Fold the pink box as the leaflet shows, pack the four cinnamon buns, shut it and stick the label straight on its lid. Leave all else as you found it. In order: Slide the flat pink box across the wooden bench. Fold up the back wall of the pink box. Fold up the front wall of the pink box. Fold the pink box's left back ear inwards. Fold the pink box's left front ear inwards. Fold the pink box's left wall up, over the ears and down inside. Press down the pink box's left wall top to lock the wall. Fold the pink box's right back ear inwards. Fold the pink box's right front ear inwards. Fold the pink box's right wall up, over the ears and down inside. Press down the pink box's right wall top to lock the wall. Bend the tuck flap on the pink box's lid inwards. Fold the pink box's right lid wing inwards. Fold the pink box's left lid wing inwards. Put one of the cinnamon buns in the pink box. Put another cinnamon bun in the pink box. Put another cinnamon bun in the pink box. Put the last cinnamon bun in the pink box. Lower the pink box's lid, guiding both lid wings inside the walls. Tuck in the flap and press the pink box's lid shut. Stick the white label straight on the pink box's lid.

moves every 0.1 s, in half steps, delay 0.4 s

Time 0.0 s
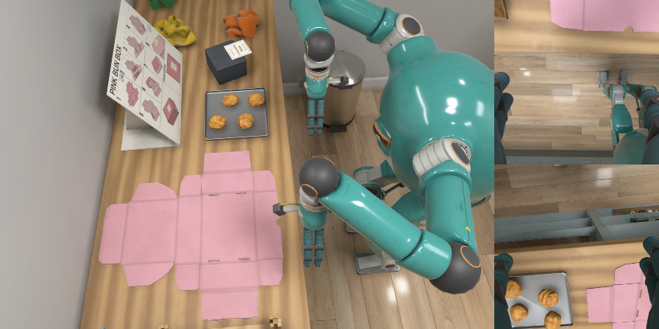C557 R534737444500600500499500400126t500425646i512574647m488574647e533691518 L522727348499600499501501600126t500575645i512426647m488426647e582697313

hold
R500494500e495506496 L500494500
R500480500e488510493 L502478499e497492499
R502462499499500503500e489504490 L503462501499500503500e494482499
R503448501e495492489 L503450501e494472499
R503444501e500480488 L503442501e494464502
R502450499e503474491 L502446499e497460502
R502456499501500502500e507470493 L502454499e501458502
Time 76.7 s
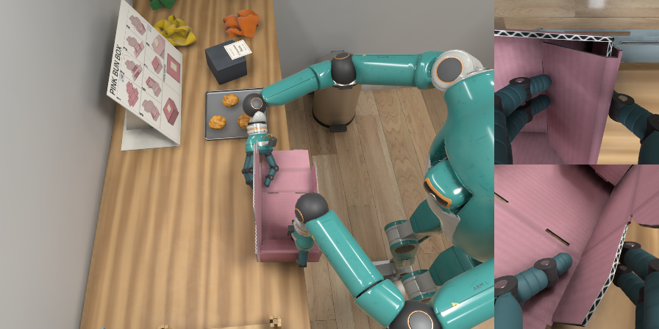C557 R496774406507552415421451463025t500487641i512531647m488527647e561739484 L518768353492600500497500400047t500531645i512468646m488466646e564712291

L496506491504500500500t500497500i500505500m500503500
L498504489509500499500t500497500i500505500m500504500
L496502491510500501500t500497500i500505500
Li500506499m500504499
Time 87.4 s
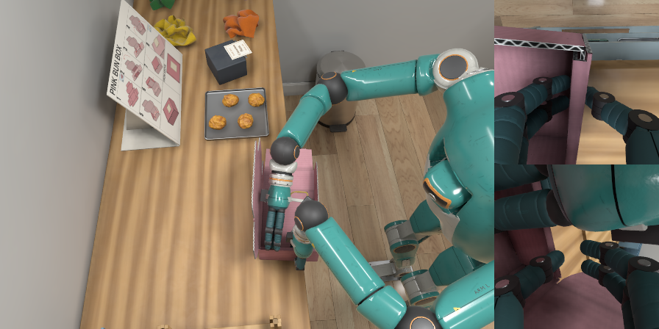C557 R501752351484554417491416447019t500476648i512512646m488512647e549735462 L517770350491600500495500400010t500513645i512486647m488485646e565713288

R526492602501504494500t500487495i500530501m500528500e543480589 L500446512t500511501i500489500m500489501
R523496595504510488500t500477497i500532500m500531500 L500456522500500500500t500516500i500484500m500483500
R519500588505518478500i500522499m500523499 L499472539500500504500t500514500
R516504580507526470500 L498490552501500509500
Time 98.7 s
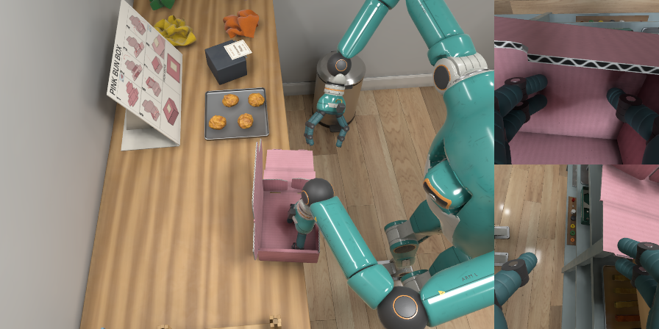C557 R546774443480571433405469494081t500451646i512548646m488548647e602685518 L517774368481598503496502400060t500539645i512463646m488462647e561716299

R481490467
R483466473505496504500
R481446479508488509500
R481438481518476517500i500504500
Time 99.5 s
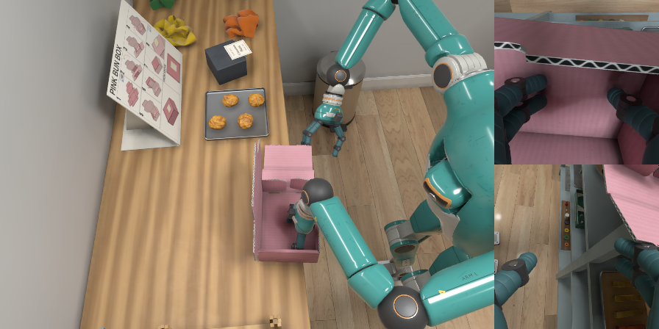C557 R543780438477568431406465496079t500451646i512545646m488548647e599694519 L517774368480598503496502400060t500540646i512463646m488462647e561716299

R452460474529454526500i500503500 Li500473501
R450462470528454525500 Lt500502500
R449462466529454522500
R448462460527454520500e421536458
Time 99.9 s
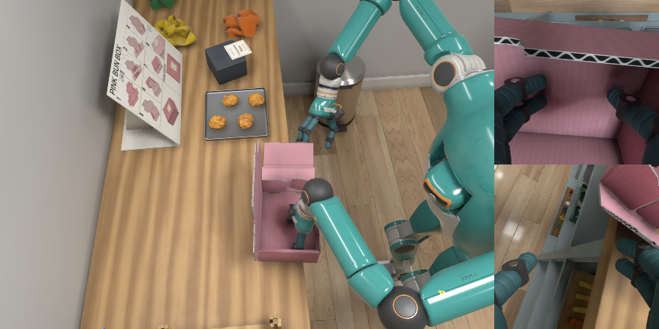C557 R538768435480577439419452466080t500450646i512547647m488548647e597692518 L517774368480598503496502400060t500540646i512463646m488462647e561716299

R447466455527452520500 Lt500501499
R451472451527454516500
R458480446525456510500t500502500i500501500m500499500 L504534500
R478484448523466502500t500503500i500498500m500498500
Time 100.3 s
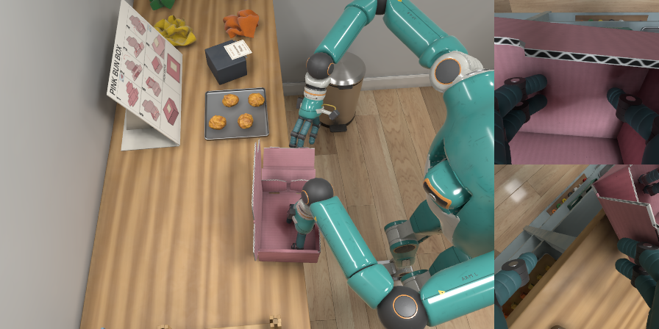C557 R527758429484586452450451429081t500450646i512548647m488548647e584701514 L517774368480598503496502400060t500540646i512463646m488462647e561716299

R502492451518482491500t500510500i500493500m500493500
R513498454517492486500t500520498i500485499m500485499 Lt500503500
R511502455518498488500t500529494i500478497m500478497
R507506455519500492500t500497500i500500499m500499500
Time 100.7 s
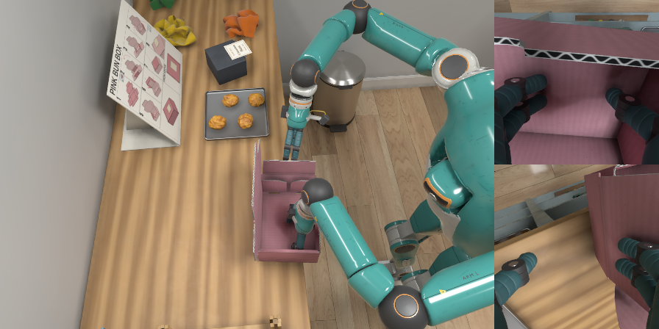C557 R517751418488593464485463408081t500451646i512549647m488548647e566706501 L517774368480598503496502400059t500538645i512463646m488462647e561716299

R505512456519500497500t500493502i500503501m500501501 Lt500503500
R503518460518500498500t500487503i500511502m500509502
R500524464518500498500t500498501i500506502m500505501 Lt500503500
R499530469518500498500
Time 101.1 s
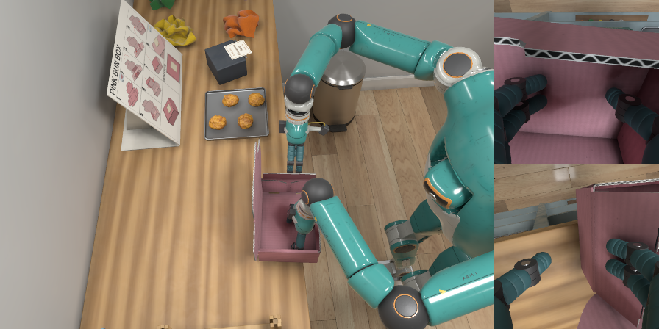C557 R519750408497597477491477403046t500471644i512533646m488534646e555707487 L517774368480598503496502400059t500538645i512463646m488462647e561716299

R497534473516500499500t500502500i500501501m500501500
R496536483512500500500t500503500i500498500m500497500
R497538492t500509498i500492499m500491499 Li500474501
R498544497503500505500t500520495i500487497m500485497e500512496
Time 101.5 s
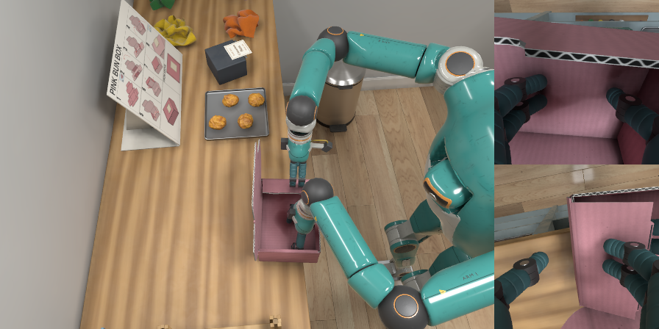C557 R520753400499600491491491401056t500462646i512535647m488535647e548707475 L517774368480598503496502400060t500539645i512463646m488462647e561716299

R499542498502500511500t500528491i500479495m500478495
R500538500502500511500t500528489i500477493m500477493
R501538497500500507500t500528488i500481494m500482494
R498534494499500506500t500527488i500484495m500483495
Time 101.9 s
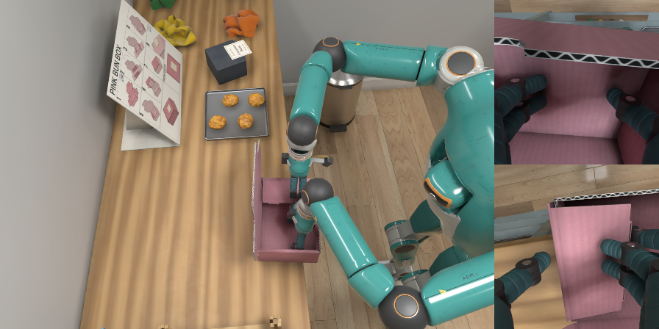C557 R520759397499600499491499400048t500466646i512531646m488532646e545709467 L517774368480598503496502400060t500539645i512463646m488462647e561716299

R498532494t500526490i500486496m500486496
R500534496t500525490 Lt500502500
R499540498i500488496
R498542501 L503536501
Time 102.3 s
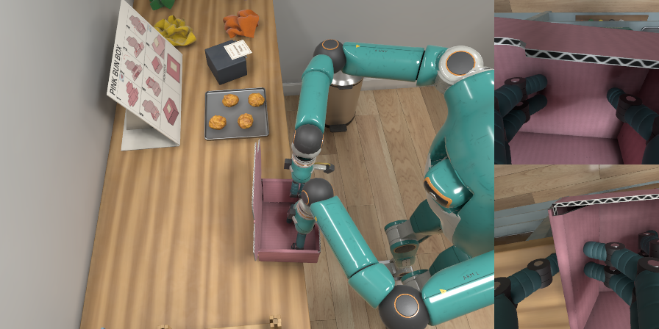C557 R520766398493600502491501400017t500480641i512514642m488514642e546711469 L517774368480598503496502400060t500540645i512463646m488462647e562716299

R499542506498500497500
R501542509495500496500 Lt500501500
R500540512491498497500 L503534498
R501540513489498498500
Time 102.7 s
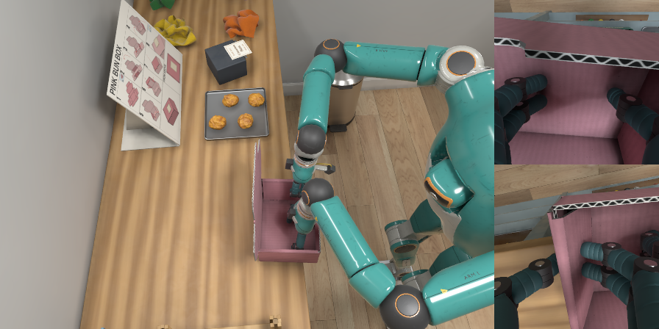C557 R520767398490599501490500400013t500481641i512511641m488511642e546712469 L517774368480598503496502400060t500540646i512463646m488462647e562716299

R500538514489500498500
R500538512491500497500
R500538512492500495500
hold
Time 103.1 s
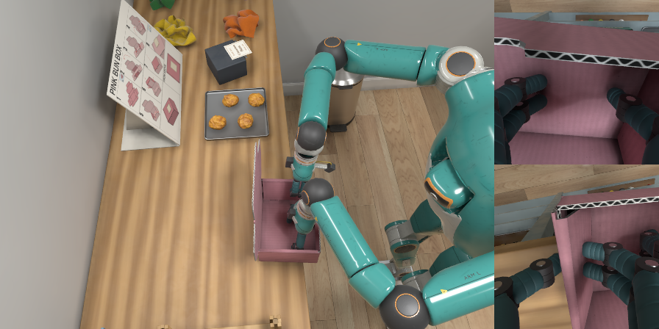C557 R520767398489599497491496400013t500482641i512512641m488512642e547712473 L517774368480598503496502400060t500540646i512463646m488462647e561716299

hold
hold
R500530507502500496500
R500522507500500496500
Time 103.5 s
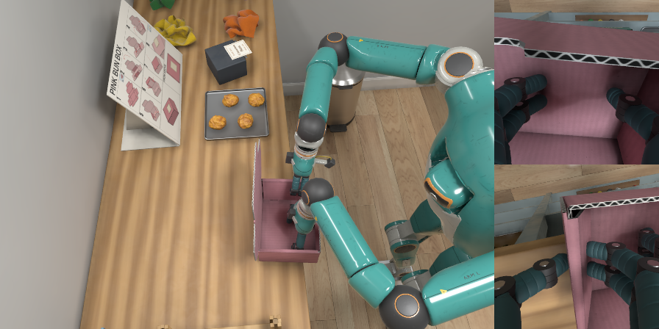C557 R520767399488598486492485401012t500486640i512515643m488515643e550714478 L517774368480598503496502400060t500539646i512463646m488462647e561716299

R497510507498498497500
R497500507494496499500
R497498507490498499500t500519491i500481493m500481493 Li500475502
R497496507486498500500t500521490i500479492m500479492
R496496505484498501500
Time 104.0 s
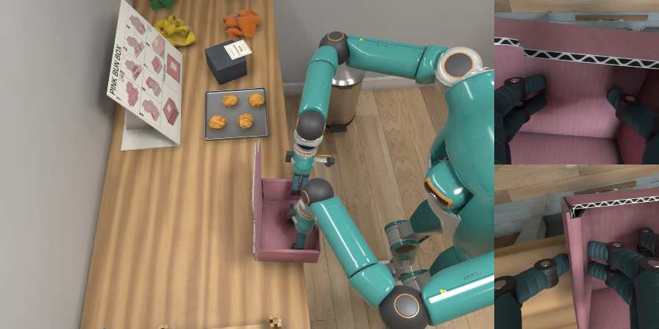C557 R521767400489598485492484402012t500487640i512516643m488516644e551714480 L517774368480598503496502400060t500539646i512463646m488462647e561716299

R496496505487500501500t500523488i500478490m500478490
R498496504493500500500 Li500475501
R497496502i500476489m500476489
R497496502497500499500
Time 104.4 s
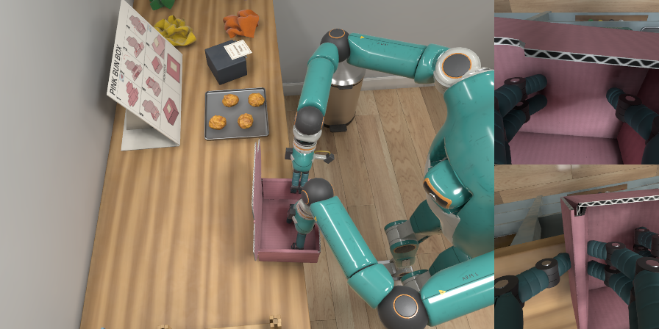C557 R521766400490597478494477403011t500488641i512516645m488516645e553714483 L517774368480598503496502400060t500539646i512463646m488462647e561716299

hold
Lt500502499
hold
R497496502500500500500t500518491i500482492m500482492 L504536500i500474501
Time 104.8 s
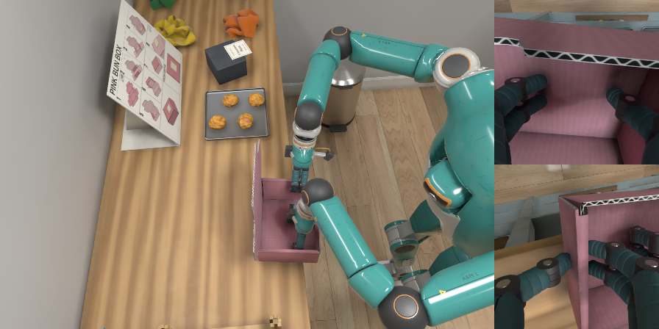C557 R521766400490595472495472404010t500488641i512516645m488516645e555715486 L517773368480598503496502400060t500539646i512463646m488462647e561716299

R496496500503500501500t500506498i500494498m500494498
R497496499507500500500t500499500i500501500m500501500
R496498498512500500500t500498500i500502500m500502500
R496500493515502497500t500498499i500503500m500503500 Lt500504500
R497504492519502497500t500498499i500502499m500503499
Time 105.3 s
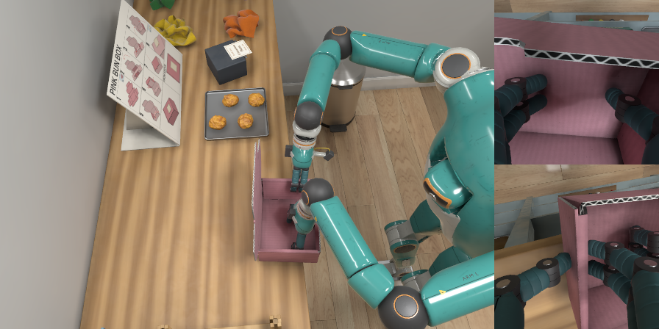C557 R521766400489595472495471404011t500488642i512516646m488516646e555715486 L517773368480598503496502400058t500538645i512463646m488462647e562716299

R497506492519500497500i500502499
R497510495518500498500 Li500473501
R497516495516500499500i500501500m500501500
R497526495513500499500t500502499
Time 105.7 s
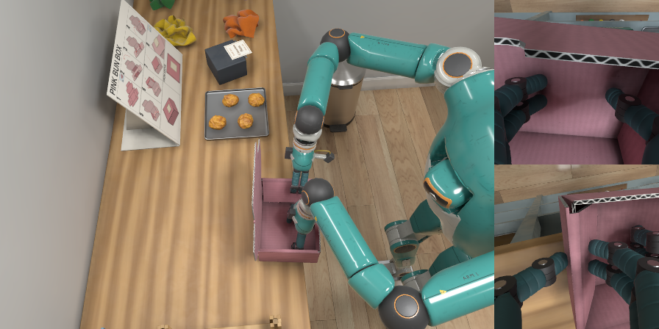C557 R520765400490598481494480402019t500483643i512520646m488519646e552713482 L517773368480598503496502400059t500538645i512463646m488462647e562716299

R498532497511502498500
R498532497509502499500t500503499
R498526497506500498500i500499500 L503536498i500472500
R498516497504500500500i500498501m500499501 Lt500504500
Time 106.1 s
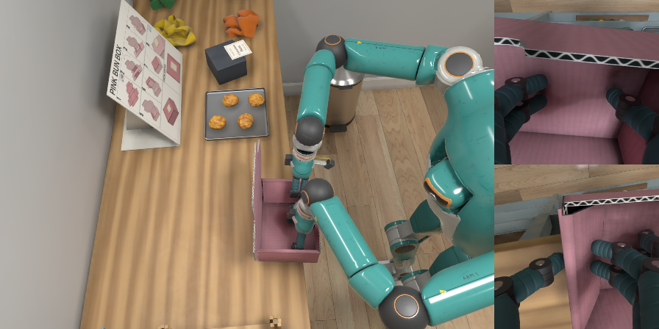C557 R520766399490599494494493400023t500481642i512522645m488521645e548712474 L517773368480598503496502400059t500539645i512463646m488462647e562716299

R499510498502500499500t500504500
Rt500505499
Ri500498500m500498500 Lt500503500
hold
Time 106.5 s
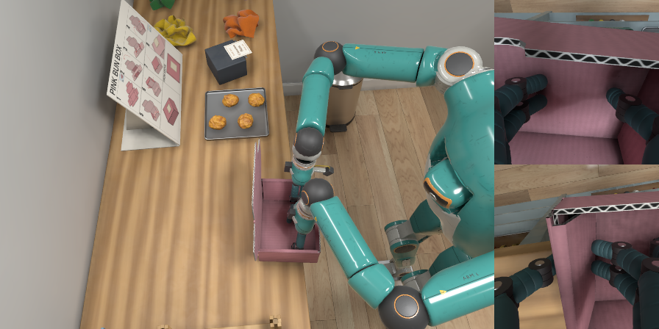C557 R520771398491600500493499400024t500481642i512522645m488522646e547714470 L517774368480598503496502400059t500539645i512463646m488462647e562716299

Rt500506498 Lt500502500
Rt500501501i500495499m500495499
Rt500512497i500486496m500486496
R498508501497498499500t500523490i500478491m500478491
R499506506493498500500t500528486i500476490m500477490
R499506506490500499500t500529485i500477491m500477491
R499502506486500500500 Lt500502500
R499500503481498500500t500524487e517498537
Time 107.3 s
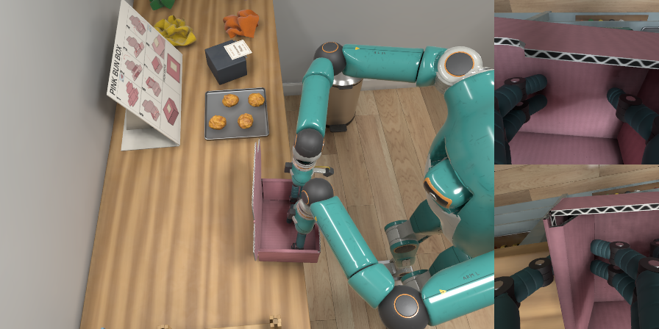C557 R520771398491600500492500400023t500480643i512521646m488521646e546714470 L517774368480598503496502400060t500540646i512463646m488462647e561716299

R498498501479498501500t500523488i500485494m500484493
R499496503479498501500 L503534501
R499496503482498502500i500483493m500482492
R498496501488500500500t500522487i500481491m500480490 Lt500501500
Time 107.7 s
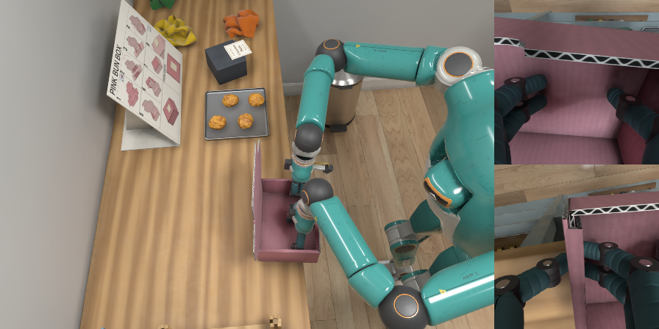C557 R520772400491599494493493400003t500489641i512509643m488509644e548715475 L517774368480598503496502400060t500540646i512463646m488462647e562716299

R498496501493500500500
Li500473501
Lt500501499
hold
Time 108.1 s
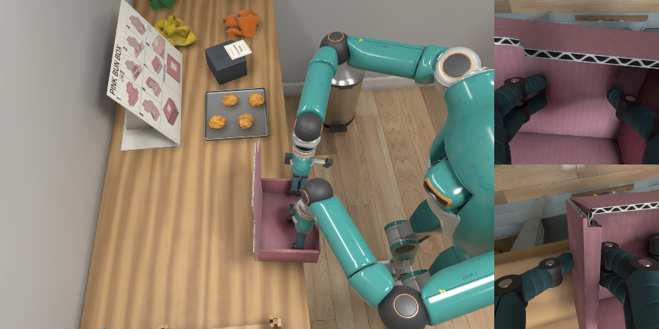C557 R520772401490598481494480402003t500491641i512511645m488511645e552716482 L517774368481598503496502400060t500540646i512463646m488462647e561716299

hold
R499498498t500521489i500482491m500481491 L503514498497498499500t500497500i500491503m500504500
R499498498502500499500t500515493i500486494m500485494 L503492498499494498500t500488500i500508502m500512500
Rt500511496i500490496m500489496 L501460497502488499500t500488500i500511500m500512500
R500500500504500500500t500509497i500491497m500490496 L499430498507482500500t500488500i500512499m500512500
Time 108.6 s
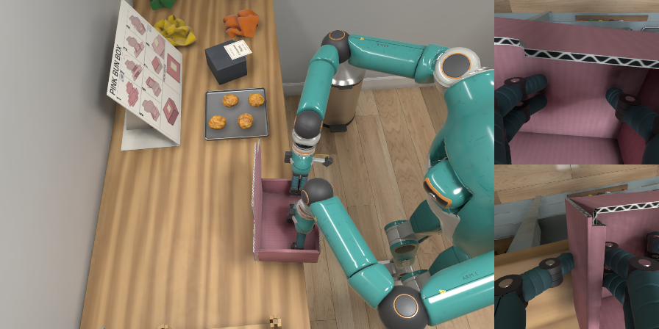C557 R520771401490597478494477403003t500491641i512511645m488511645e553716483 L517774368481598503496502400059t500538645i512463646m488462647e561716299

R501504502t500507497i500493497m500492496 L494432499517474496500t500488500i500514499m500513500
R501506502504500500500t500506498i500494498m500492497 L491450504526466493500t500488500i500513499m500513500
Rt500505498m500493497 L484466505535460492500t500493500i500513499m500511499
R500504500503500498500i500495498m500494498 L484476505542456492500t500495500i500506500m500506500
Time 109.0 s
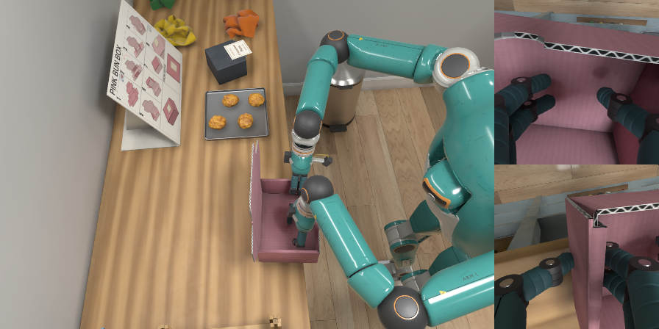C557 R520771400490597479494478403004t500490642i512511646m488512646e553716483 L517767367481598504503504400040t500528645i512469647m488472647e561714298

R502504499503500498500t500504499 L484480505544454491500t500497500i500505500m500503500
R502502499504500500500 L484480508544452491500t500499500i500501500m500501500
Rt500505498i500494498 L484482508544452491500t500496499i500504499m500504499e520526465
R500504500504502500500 L484484508542456492500t500499500i500503500m500501500
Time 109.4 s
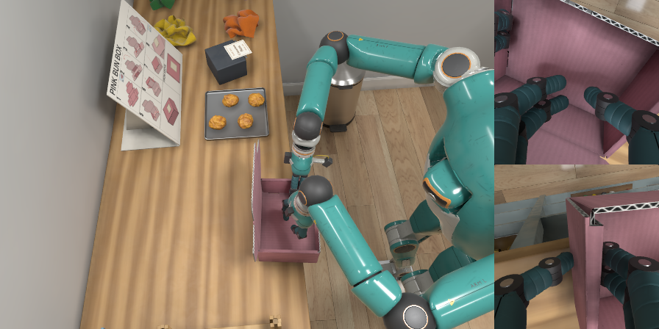C557 R520771401490598482494481402005t500490643i512512646m488512646e552715482 L515756369483596520529525407014t500516645i512483646m488486647e563712294

L486484511540466496500t500497499i500502499m500502499
R499500498503500501500 L486484516538478499500t500501500i500501500m500499500
R500502500504500500500i500495498 L487494525529500508500
L487500532523522516500i500500501
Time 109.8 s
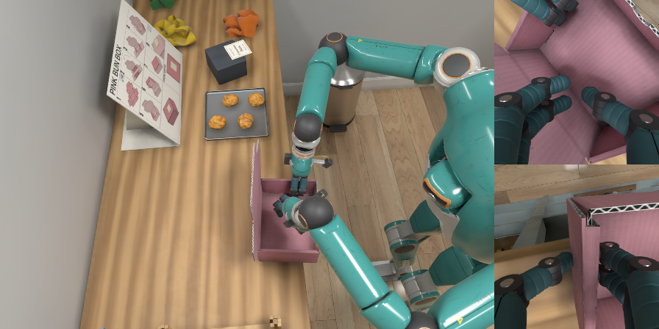C557 R520771401490598484494484402005t500490643i512512646m488512646e551715480 L511751371478587544560548436008t500513645i512486646m488489646e567718287

R500502500503500498500 L487504539516540525500t500501501
R500502500504500500500 L489506543512550530500
L489504545512554533500
R500502500503500501500 L489506545511554531500
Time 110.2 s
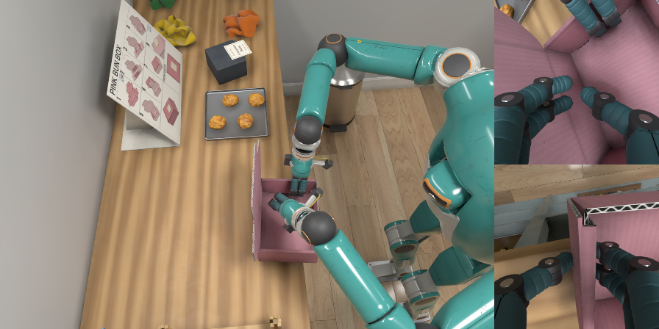C557 R520771400490599487493487401005t500490643i512512646m488512646e550715479 L508748375472573562563563455008t500513645i512488646m488489646e571725283

R500502500504500500500 L491506549509546528500
L493508552507536522500
R500502500503500498500 L494508557504522514500
R500502500504500500500 L498510559500510507500
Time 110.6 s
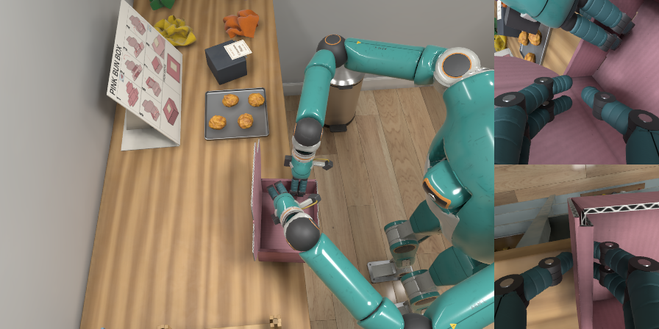C557 R520771401490599490493489401005t500490643i512512646m488512646e550715478 L506748385483561577529578444008t500514646i512488647m488488646e569731289

L499514550499504503500
R500502500503500501500 L500520536
R500502500504500500500 L499526517
L500530504
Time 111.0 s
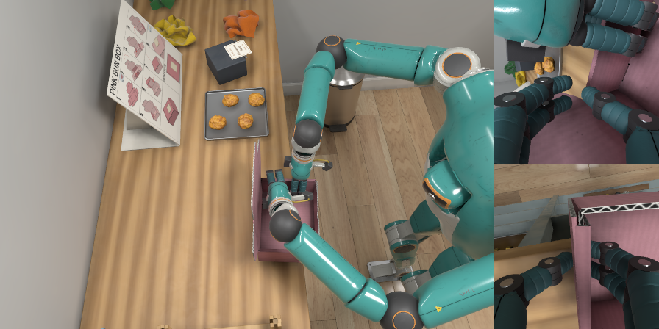C557 R520771401491599492493492401005t500490643i512512646m488512646e549715476 L505750397494556582505583444008t500514646i512488647m488488646e566734301

R500502500504500500500 L501530497
L500534496
R500502500504500500500 L500538496t500506502
L500540496t500512505e507512496
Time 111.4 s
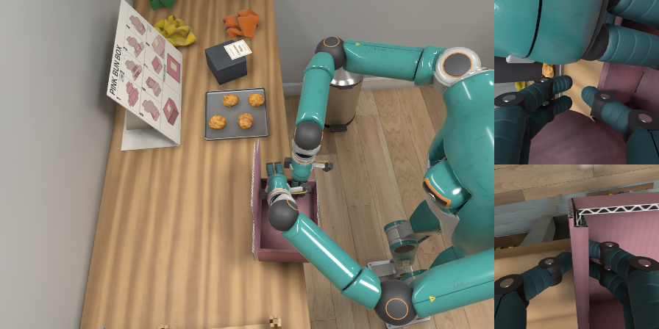C557 R520771401491599495493494400005t500489643i512512646m488512646e548714475 L505754403494556582504583444008t500513645i512488647m488488646e564735308

R499502498503500498500 L500540496t500517507
L500538496t500521509
R500502500503500501500 Lt500526512
Lt500530513
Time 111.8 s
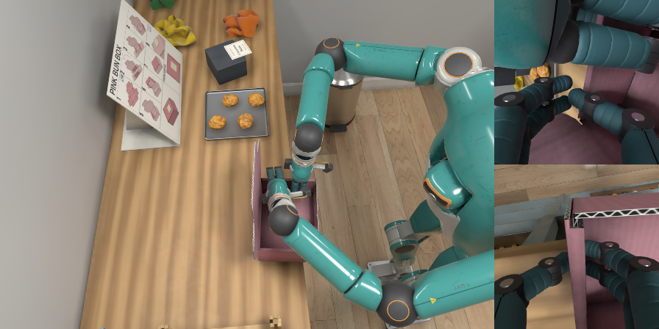C557 R520771401491600498493497400005t500489643i512512646m488512646e548714474 L505758402494556583504583445000t500499639i512488647m488488646e565737307

Lt500533514
Lt500536514
Lt500539514
Lt500541513
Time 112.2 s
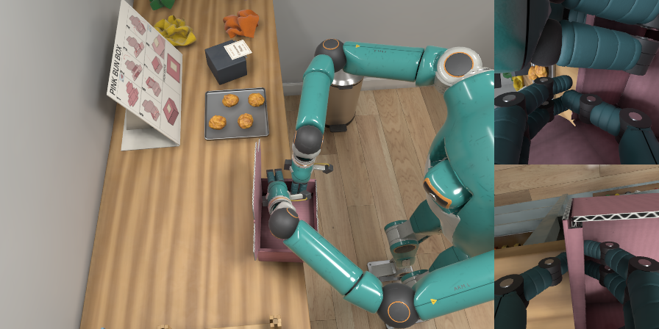C557 R520772401491600500493499400005t500490643i512512646m488512646e547714472 L505759402494555583503583445000t500495636i512488647m488488646e566738307

R497502499 Lt500545513
Lt500548513
Lt500549512
Lt500549512
